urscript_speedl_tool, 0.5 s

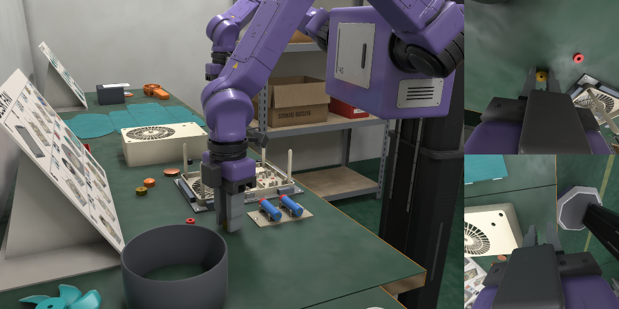R -27 246 1176, 0 100 0, 91 0 42, 22. L -8 345 643, 1 100 0, -60 1 80, 24. Base. Camera 1163, 0 32 95, 100 1 0

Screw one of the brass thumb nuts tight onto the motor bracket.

speedl(in_tool([0.000, 0.000, 0.000, 0.00, 0.00, 0.00]), a=5) # right
rq_move(195) # right
speedl(in_tool([-0.017, 0.022, -0.042, 0.00, 0.00, 0.00]), a=5) # left
rq_move(254) # left
set_base([0.000, 0.000, 0.000])
